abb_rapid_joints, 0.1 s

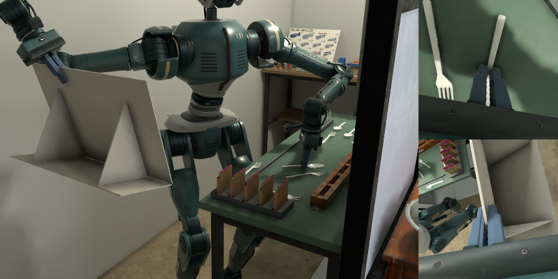R joints 118 107 -76 87 -64 115 -29, 259 -557 392, 37 46 -81, 48 -84 -26, 3. L joints 46 56 -75 119 64 -79 -60, 336 207 15, -5 -9 -99, -86 51 0, 7. Torso joints 406. Base. Camera 1429 -716 623, -84 42 -34, 45 89 -1
T_ROB_R: MoveAbsJ [117.9,107.2,-75.6,86.7,-64.0,115.3,-29.4], vmax, fine, tool0;
T_ROB_R: g_MoveTo 2.9;
T_ROB_L: MoveAbsJ [46.3,56.5,-75.1,118.6,64.1,-78.6,-60.1], vmax, fine, tool0;
T_ROB_L: g_MoveTo 6.6;
Set_torso [406.0];
Set_base [0.0,0.0,0.0];

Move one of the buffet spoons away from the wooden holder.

T_ROB_R: MoveAbsJ [118.0,107.3,-75.5,86.6,-63.7,115.2,-29.5], vmax, fine, tool0;
T_ROB_R: g_MoveTo 0.0;
T_ROB_L: g_MoveTo 18.6;
